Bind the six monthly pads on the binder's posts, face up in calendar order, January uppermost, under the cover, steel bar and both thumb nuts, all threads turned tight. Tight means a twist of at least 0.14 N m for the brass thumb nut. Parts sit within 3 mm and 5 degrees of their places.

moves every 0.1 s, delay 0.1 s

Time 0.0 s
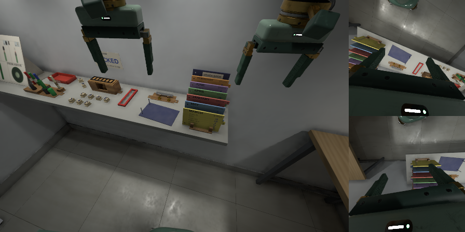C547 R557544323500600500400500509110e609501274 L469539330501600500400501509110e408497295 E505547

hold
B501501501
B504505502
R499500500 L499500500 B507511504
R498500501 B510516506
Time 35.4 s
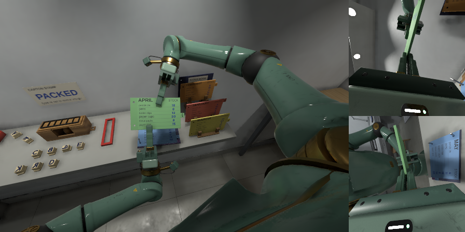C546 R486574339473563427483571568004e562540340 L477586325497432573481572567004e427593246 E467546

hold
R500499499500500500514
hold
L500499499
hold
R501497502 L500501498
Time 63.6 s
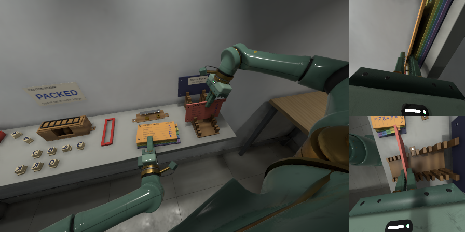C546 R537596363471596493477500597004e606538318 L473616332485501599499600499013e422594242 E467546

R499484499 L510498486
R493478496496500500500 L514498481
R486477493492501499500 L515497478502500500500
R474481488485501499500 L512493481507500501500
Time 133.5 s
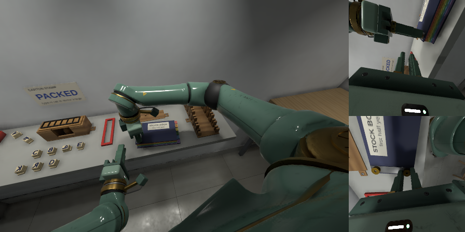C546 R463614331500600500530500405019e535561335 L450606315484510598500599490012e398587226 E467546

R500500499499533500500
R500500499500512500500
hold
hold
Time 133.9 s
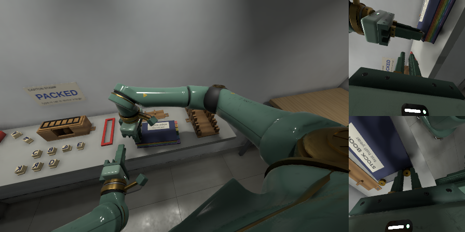C546 R463614331500600500489500401019e535564334 L450606315484510598500599490012e398587226 E467546

R500500500500494500513
R500500500500484500500
R500500499500466500500
R500500499500450500500
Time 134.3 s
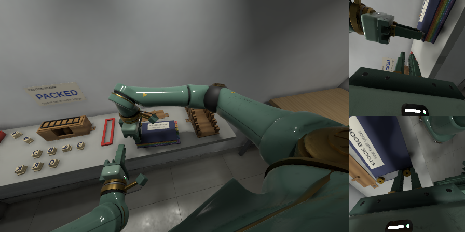C546 R463614331500600500507500400019e535563335 L450606315484510598500599490012e398587226 E467546

R500500499500442500500
R500498500500441500500
R500499500500440500500
R500499500500440501500
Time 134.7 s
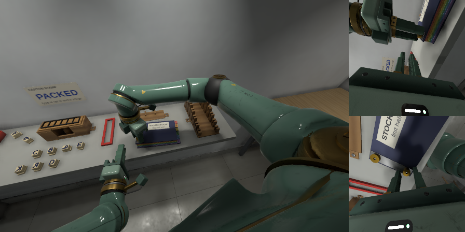C546 R463614330500600500580500440032e534557337 L450606315484510598500599490012e398587226 E467546

R500499500500441501500
R500499500500440500500
R500499500501440500500
R500499500500441501500
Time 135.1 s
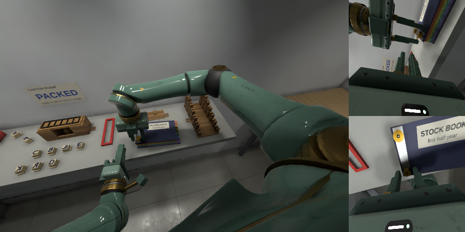C546 R463614331500600500597500526032e534550338 L450606315484510598500599490012e398587226 E467546

R501499499500441501500
R501500500500440500500
R500500500500440500500
R499499499500441500500
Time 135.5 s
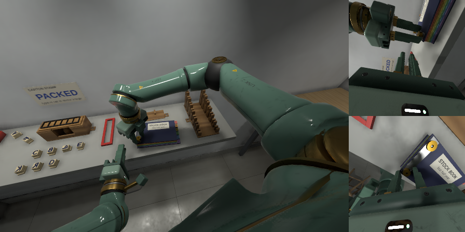C546 R463614331500600500540500592032e533544338 L450606315484510598500599490012e398587226 E467546

R500499499500441501500
R501499500500441501500
R501499500500441500500
R500500499500440500500
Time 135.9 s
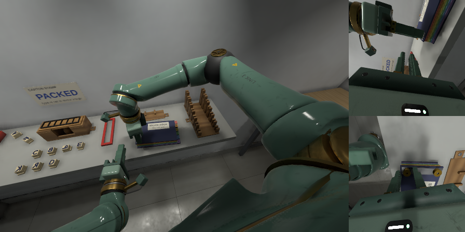C546 R463614331500600500454500589032e532539339 L450606315484510598500599490012e398587226 E467546

R500500500500440500500
R500499500500441500500
R500499499500440500500
R500499500500440500500
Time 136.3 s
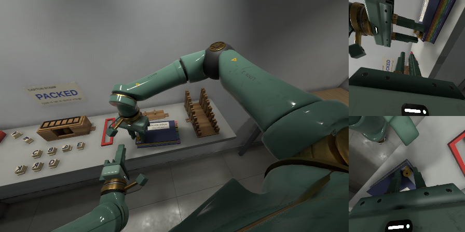C546 R463614331500600500402500519032e530535338 L450606315484510598500599490012e398587226 E467546

R501500500500440500500
R500499500500445501500
R500499499500465500500
R501499499500487500500
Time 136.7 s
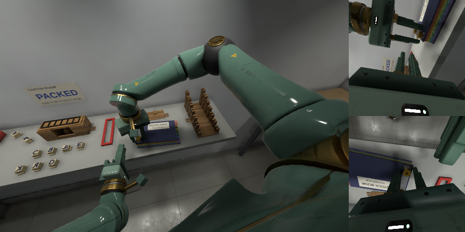C546 R463614331499600500419499441032e529531338 L450606315484510598500599490012e398587226 E467546

hold
R500500500
R500500500500502500468
R500500500500507500500
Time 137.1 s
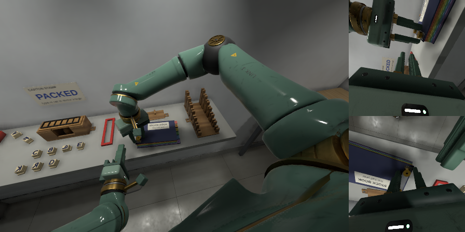C546 R463614331500600500422499437032e529531338 L450606315484510598500599490012e398587226 E467546

R500499499500515499500
R500499499500532499500e502507501
R500499499500549500500
R500499499500557500500
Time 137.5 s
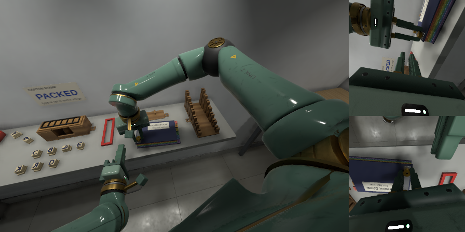C546 R463614330500600500405500468018e529532338 L450606315484510598500599490012e398587226 E467546

R500499499500559500500
R500499500500559500500
R500499500500558500500
R500499499500558500500
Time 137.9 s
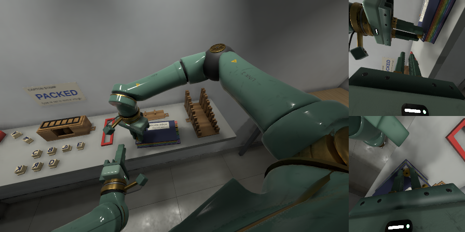C546 R463614331500600500415500553018e531536338 L450605315484510598500599490012e398587226 E467546

R500499499500558500500
R500499499500558500500
R500499499500559500500
R500499499500559500500
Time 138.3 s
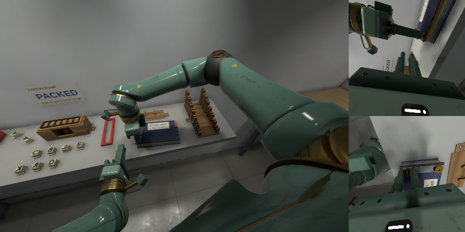C546 R463614331500600500487500599018e532540338 L450606315484510598500599490012e398587226 E467546

R500499499500558500500
R500499499500558500500
R500499499500558500500
R500499499500558500500
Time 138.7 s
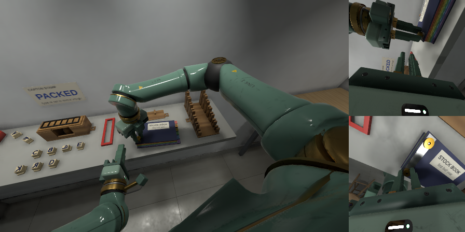C546 R463614331500600500568500573018e533545338 L450606315484510598500599490012e398587226 E467546

R500499499500559500500
R500499499499558500500
R500499499499558500500e503517497
R500499499500559500500
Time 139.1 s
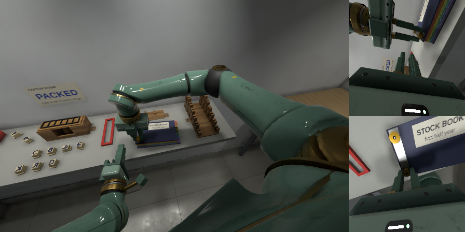C546 R463614331500600500600500495018e534550338 L450606315484510598500599490012e398587226 E467546

R500499499500559500500
R500499499500558500500
R500499499500558500500
R500499499500558500500
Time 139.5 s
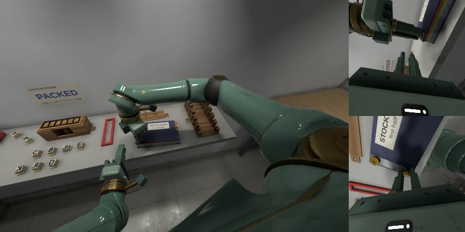C546 R463614331500600500559500419018e535557336 L450606315484510598500599490012e398587226 E467546

R500499499499555500500
R500499499499534500500
R500499499500512500500
R500499499500502500500
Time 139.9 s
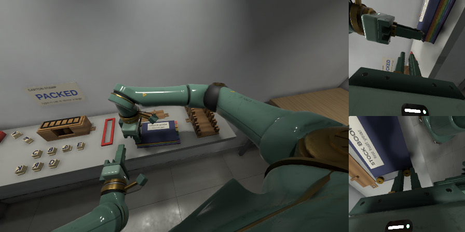C546 R463614331500600500500500400018e535562335 L450606315484510598500599490012e398587226 E467546

hold
R500499499500499500514
R500499499500494500500
R500499499500485500500
R500500500500466501500
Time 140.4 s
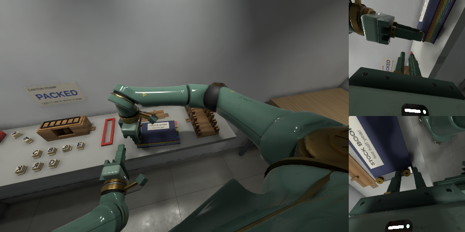C546 R463614330500600500503500400032e534562335 L450606315484510598500599490012e398587226 E467546

R500500500500450501500
R500499500500442500500
R501499500500441500500
R501499499500440500500
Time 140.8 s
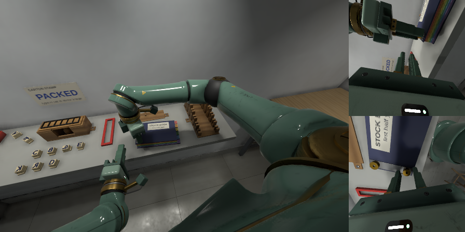C546 R462614331500600500564500423032e534557336 L450606315484510598500599490012e398587226 E467546

R501499499500440500500
R500499500500440501500
R500500500500440501500
R500500500500441501500
